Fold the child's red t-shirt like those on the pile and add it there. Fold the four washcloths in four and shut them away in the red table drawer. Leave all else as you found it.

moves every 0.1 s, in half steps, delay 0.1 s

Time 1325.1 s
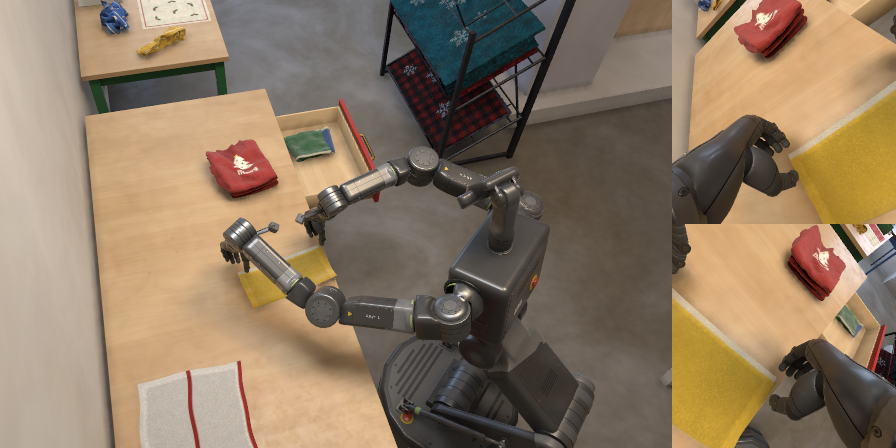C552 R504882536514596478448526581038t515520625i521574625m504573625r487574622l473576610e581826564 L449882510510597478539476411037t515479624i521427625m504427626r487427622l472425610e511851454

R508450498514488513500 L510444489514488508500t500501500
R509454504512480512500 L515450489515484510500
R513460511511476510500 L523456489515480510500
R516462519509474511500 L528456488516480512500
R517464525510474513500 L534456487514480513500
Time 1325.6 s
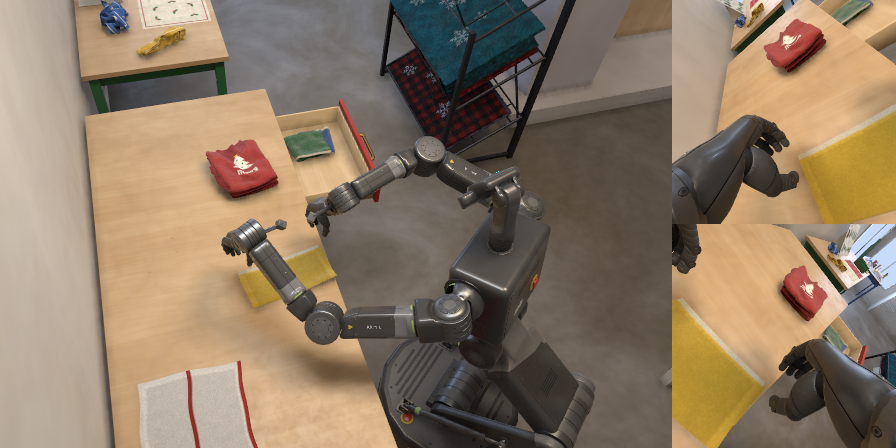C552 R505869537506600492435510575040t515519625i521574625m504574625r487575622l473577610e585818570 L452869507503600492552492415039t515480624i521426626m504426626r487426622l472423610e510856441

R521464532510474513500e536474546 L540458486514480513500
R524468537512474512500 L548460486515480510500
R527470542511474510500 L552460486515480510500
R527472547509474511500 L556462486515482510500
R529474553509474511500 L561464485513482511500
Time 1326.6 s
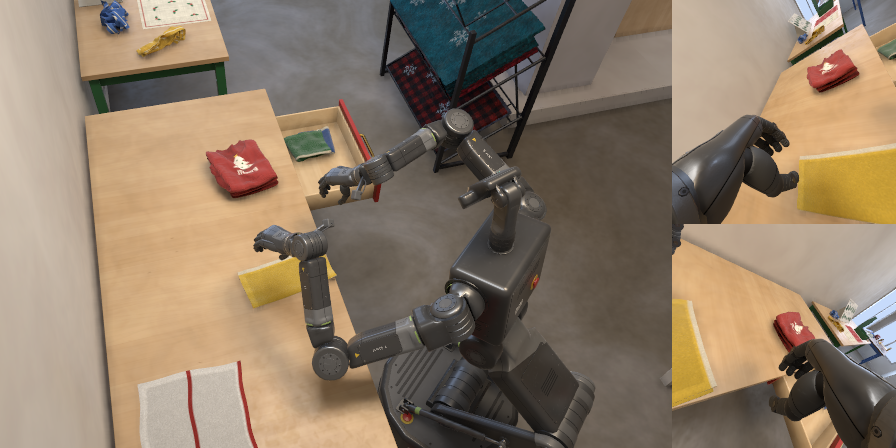C552 R515858558487599507411486543040t515519625i521574625m504574625r487575622l473577610e607814593 L474853501484598514574521436039t515481624i521426626m504426626r487426622l472423610e515865424

R500500500
hold
hold
hold
B500497506
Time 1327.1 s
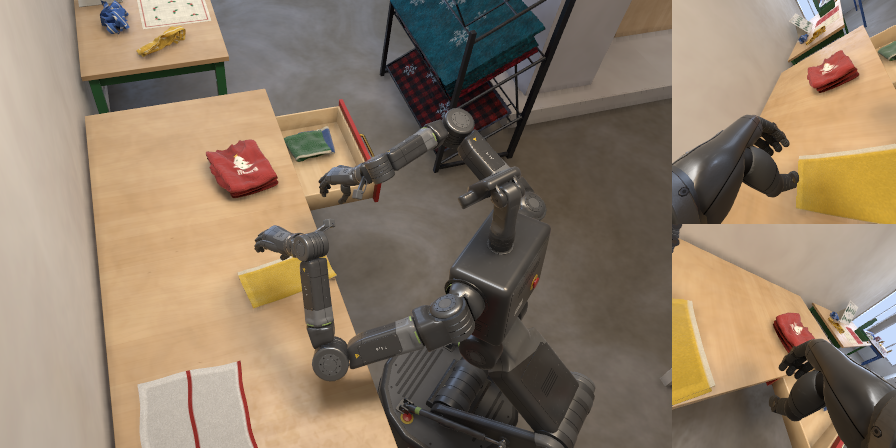C552 R515858558487599506411486543040t515519625i521574625m504574625r487575622l473577610e607814593 L474853501485598514574521436039t515481624i521426626m504426626r487426622l472423610e515864424

B501492516
B501486528
B502480539
B502475550
B503471559
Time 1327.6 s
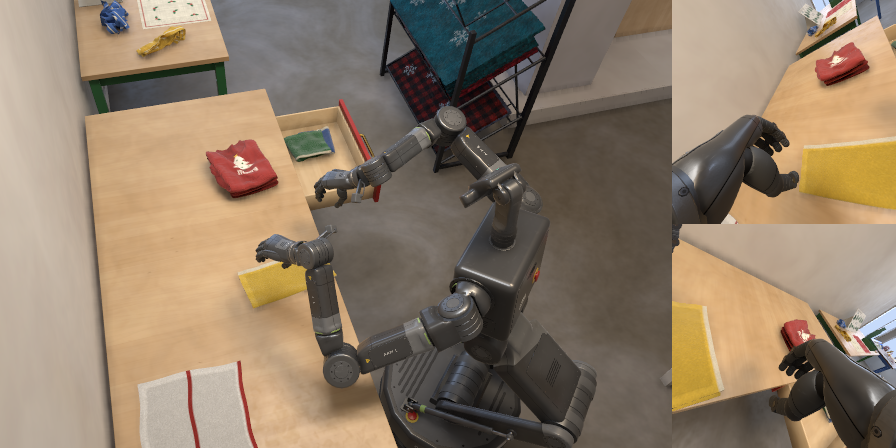C552 R510858551487599505407486533040t515519625i521574625m504574625r487575622l473577610e598814596 L476853490483598512581521445039t515481624i521426626m504426626r487426622l472423610e525864418

L502498499 B504467567
B504464572
B504462576
B505461579
B505461580
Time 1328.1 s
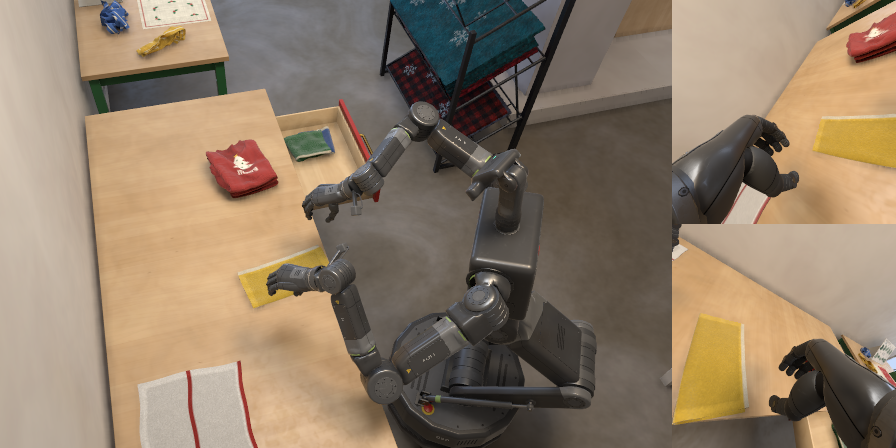C552 R503858533486599501401486507040t515519625i521574625m504574625r487575622l473577610e575814599 L486853465480598507593521469039t515481624i521426626m504426626r487426622l472423610e553864408

B505461579
B505462577
B505464573
B504467567
B503471559
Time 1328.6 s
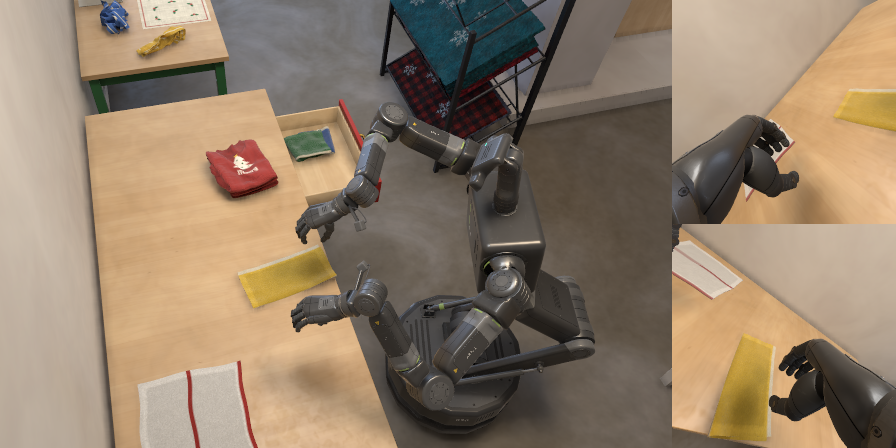C552 R501858514486599497403486482040t515519625i521574625m504574625r487575622l473577610e556814597 L501853444479598502598521493039t515481624i521426626m504426626r487426622l472423610e577865406

B502476550
B502481540
B501486529
B501491517
hold
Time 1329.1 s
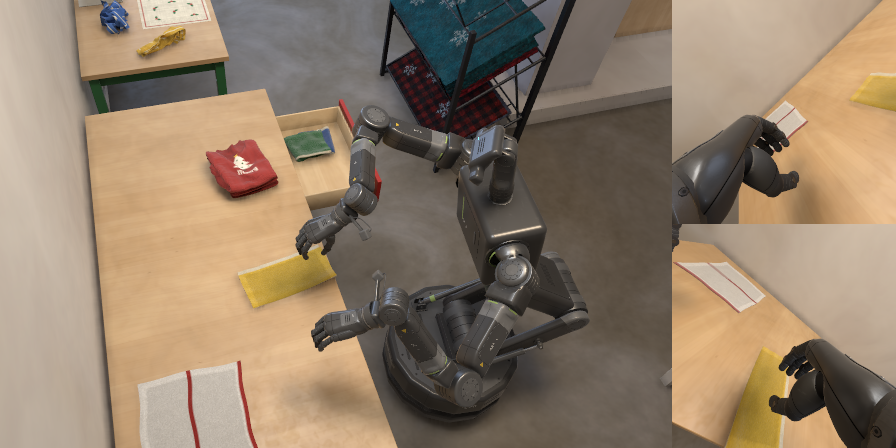C552 R502858502487599495407486467040t515519625i521574625m504574625r487575622l473577610e541814592 L513853433479598499597521508039t515481624i521426626m504426626r487426622l472423610e597865408

hold
hold
hold
hold
hold
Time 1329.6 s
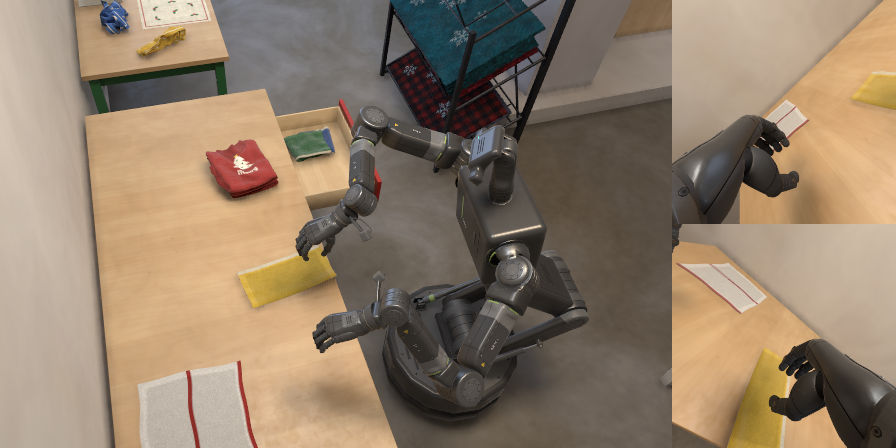C552 R502858502487599495407486467040t515519625i521574625m504574625r487575622l473577610e541814592 L513853433479598499597521508039t515481624i521426626m504426626r487426622l472423610e597865408

R504506511499500503500 L504500511500506500500
R511516519497498506500i500501500m500501500l500501500 L509504520500512500500
R515530530496496509500 L513510534501522502500
R520538539494496513500t500499500i500501500r500501500 L516512544499528503500
R522544542494496513500 L519514549499532503500
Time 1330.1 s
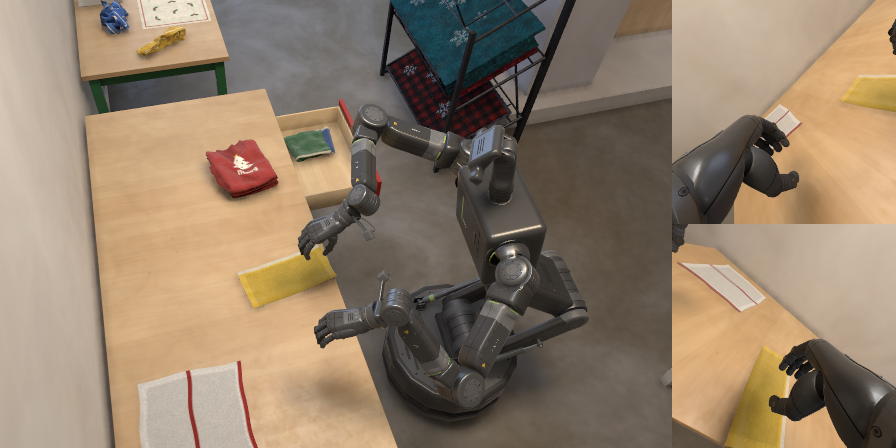C552 R504863507481598493408480465041t515519625i521575625m504575625r487575622l473577610e541817599 L515855439478598502598522496039t515481624i521426626m504426626r487426622l472423610e599867408

R522544542494494513500t500499500i500501500m500501500l500501500 L519514549499532503500
R521544543495494515500 L518514547501532502500
R521542543495496515500t500499500r500501500e510530550 L517514548501532502500
R522544542494496513500e512532549 L517514548501532502500
R522544542494496513500t500499500i500501500m500501500l500501499e514536548 L517516548501532502500
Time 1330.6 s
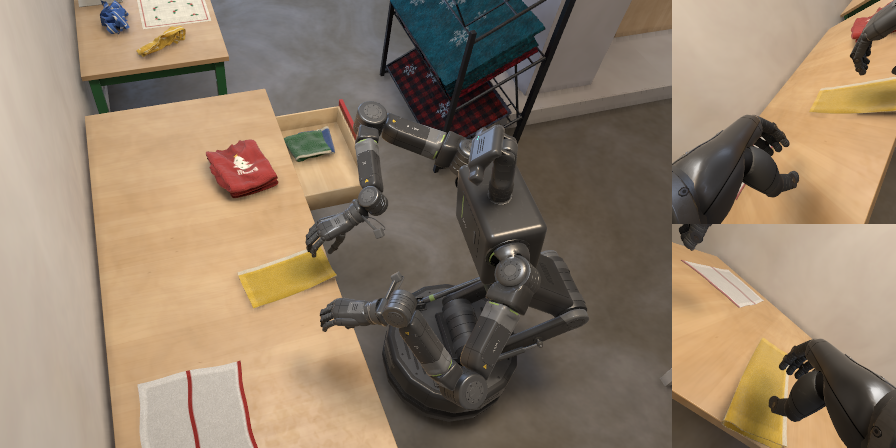C552 R508873516471595487413468463043t515518625i521576625m504576625r487576622l473578610e543824609 L519859449478597507593523472039t515481624i521426626m504426626r487426622l472423610e601870409

R522544542494494513500e517542545 L518516547500532500500
R521544541495494515500e518542547 L518514547500532500500
R517536534495496512500 L516510539501526502500
R514526524496498509500 L510508529501518502500
R508512514 L506504515500510500500
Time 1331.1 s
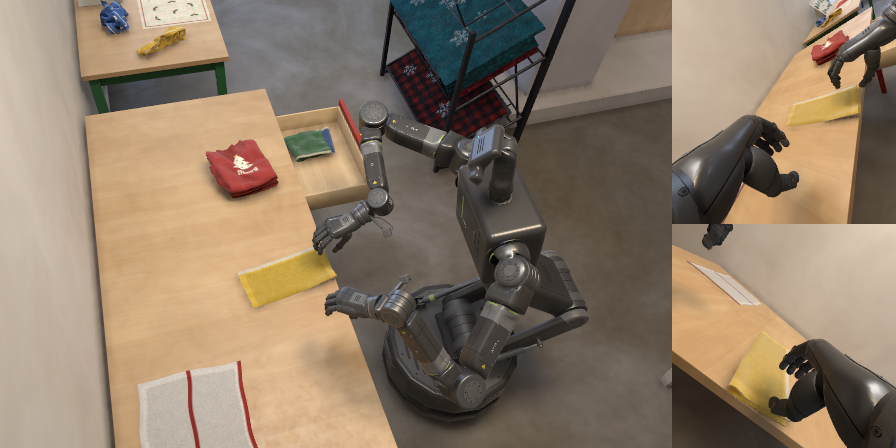C552 R512884525461590481419457462044t515518625i521577625m504577625r487577622l473579609e547835622 L523863460479597513583524449039t515481624i521426626m504426626r487426622l472423610e601874411

L504500507500504500500
L503498501
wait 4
L502498499
R502498499
hold
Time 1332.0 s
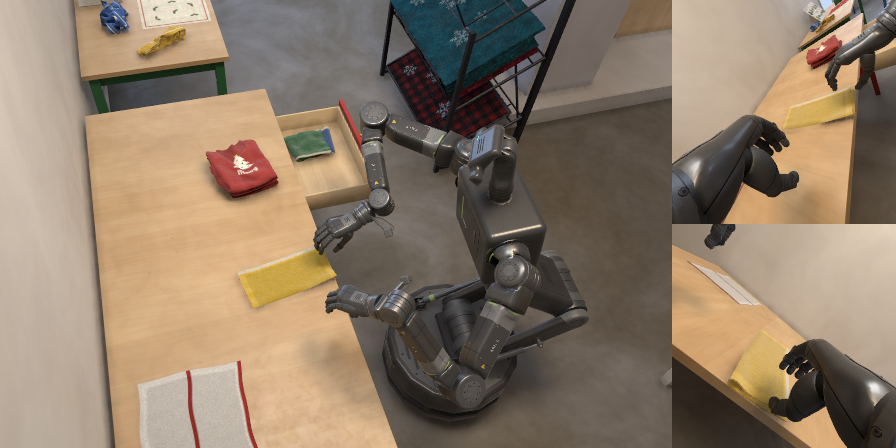C552 R513885526460590481419456462044t515518625i521577625m504577625r487577622l473579609e548835622 L523863461479597513582524448039t515481624i521426626m504426626r487426622l472423610e601874411

hold
hold
R501518502499500505500t500498500i500501500m500501500r500502500l500501500
R500538500494500510500t500497500i500502500m500502500r500503500l500502500
R502550499494500513500i500502500
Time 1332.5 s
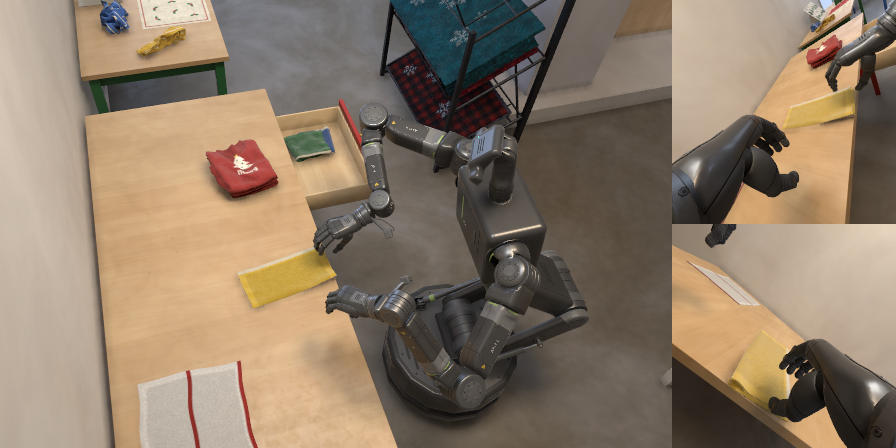C552 R513887526458589481420454462046t515517625i521577625m504577625r487578622l473580609e548836622 L523863461479597513582524448039t515481624i521426626m504426626r487426622l472423610e601874411

R502544499492500514500t500498500i500502500m500502500r500502500l500502500e502544496
R503538501495500515500t500498500i500502500m500502500l500502500
R501530502494500513500t501500500i499500500m500500499r501500500l499500500
R500526500499500503500i500499500m500499500r500499500
R500518500504500491500t500502500i500498500m500498500r500498500l500498500
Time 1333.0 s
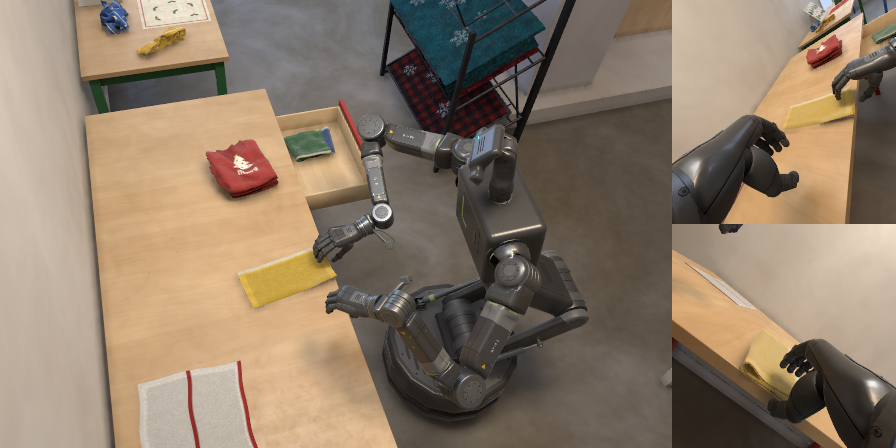C552 R512897525449583476425444465050t515514625i521579625m504579625r488580622l472581609e549848621 L523863461479597513582524448039t515481624i521426626m504426626r487426622l472423610e601874411

R499514498509500483500t500506499i500498500m500499500
R497510499508500482500t500502500i500498500m500498500r500498500l500498500
R497508499508500482500t500503500i500498500m500499500r500498500
R498504501507500484500t500509499i500495500m500497500r500497500l500497500
R503502501502500496500t500499500i500499500m500500501r500497500l500497500e496492498
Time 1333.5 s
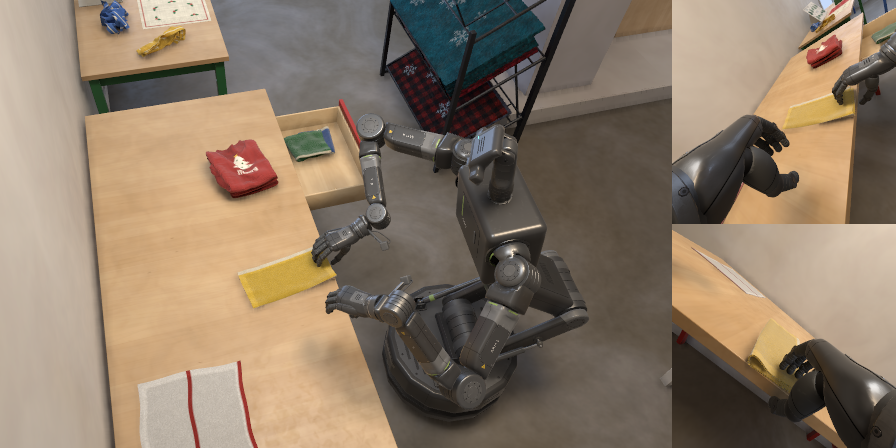C552 R512900525461590481419457462044t515518624i521577625m504577625r487577622l472579609e547846620 L523863461479597513582524448039t515481624i521426626m504426626r487426622l472423610e601874411

R506504503496500509500t500505500i500496500m500498500r500494500l500494500e501510502
R510506506491500517500t500499501i500498500m500498500r500498500l500497500
R510504506491500519500t500503500i500495500m500495500r500497500l500497500
R513504506489500520500i500495500m500495500
R516504507490500522500t500503500i500494500m500495500r500496500l500497500
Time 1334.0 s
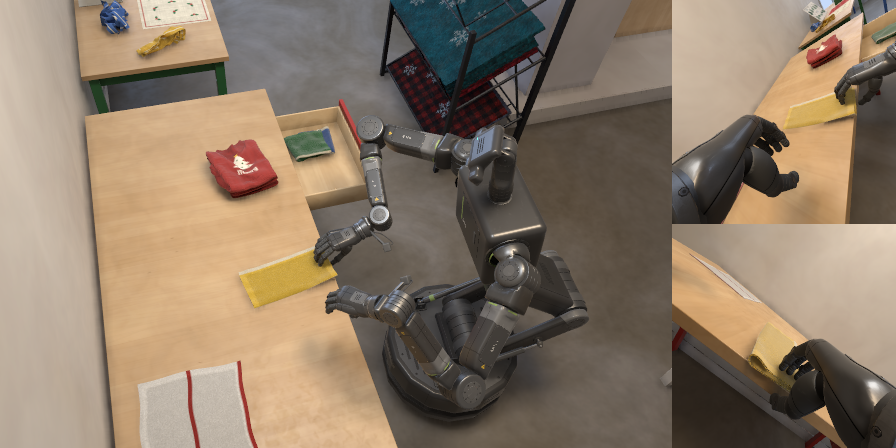C552 R513901525451584477424446464036t515523624i521573626m504574626r487572622l473574609e549850621 L523863461479597513582524448039t515481624i521426626m504426626r487426622l472423610e601874411

R517504509490500522500i500495500m500494500
R516504507491500519500t500504499i500496499m500498499r500496500l500496500
R514504508491500519500t500501500i500496500m500497500l500498500e509524504
R513504506491500519500t500504500i500494500m500494500r500496500l500496500
R513502506490500522500m500495500
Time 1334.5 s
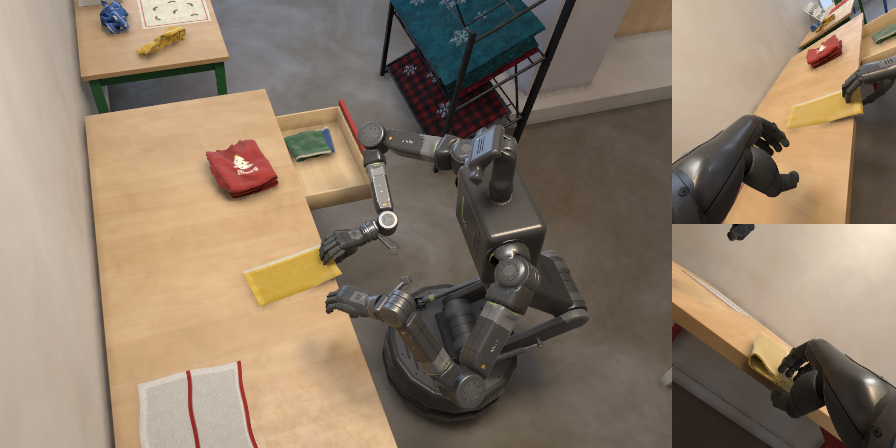C552 R515901527439574471433432468029t515526624i521569626m504570626r487567622l473570609e551856623 L523863461479597513582524448039t515481624i521426626m504426626r487426622l472423610e601874411

R513504506490500522500t500504500i500494499m500494499r500496500l500496500
R510504506489500520500t500502500m500498499r500495500l500494500
R509504504491500519500t500507498i500493498m500497499r500494500l500494500
R506502503494500513500t499503500i500495500m500495500r500498500l500498500
R505500501t500504499i500497499m500498499r500497499l500499500
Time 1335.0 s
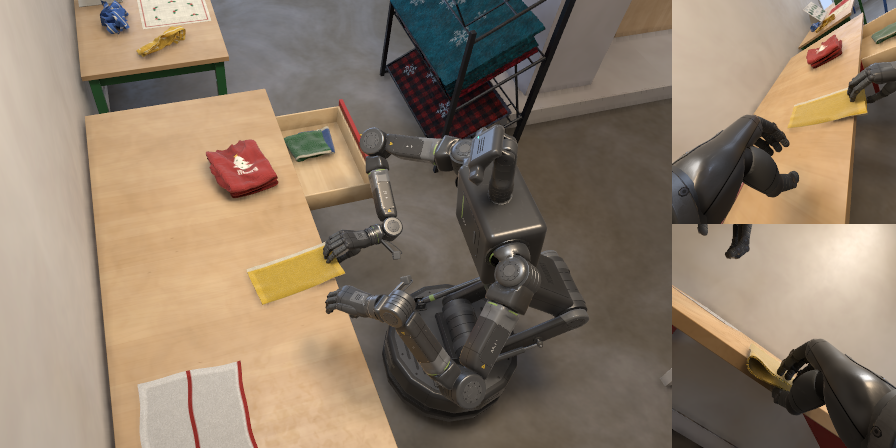C552 R516901527427560466446420474017t516533623i521564625m504565625r487562622l473562609e553862623 L523863461479597513582524448039t515481624i521426626m504426626r487426622l472423610e601874411

Rt501510497i500493498m500496499r500497499l500499500
R503496501t502518494i499488496m500494498r500496499l500497500
R503494501t502516494m500494498
R504494502t501510496
R504496502t501510496i500490497m500496498r500497500l500498500
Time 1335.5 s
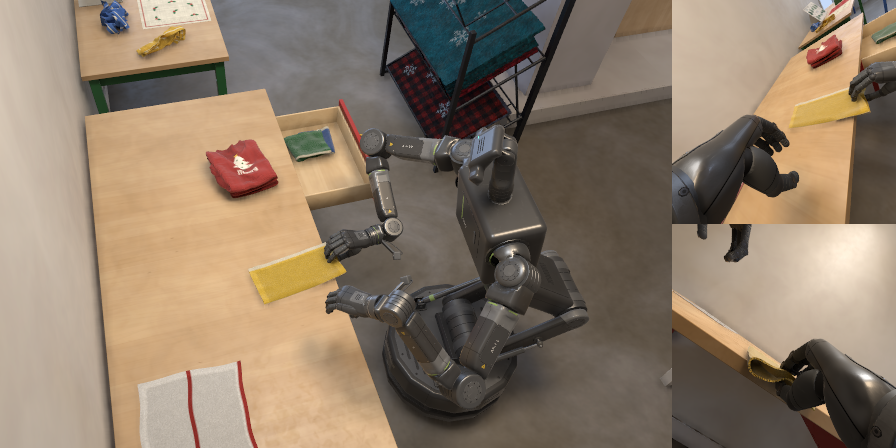C552 R517900527427559465447419475002t516543621i520560625m504561624r487559622l473560609e554863623 L523863461479597513582524448039t515481624i521426626m504426626r487426622l472423610e601874411

R504494502
R505494501i500490497m500496499
R505494501t501510496
Ri499490497m501496499
Rt501511496i499489497r500498500l500499500
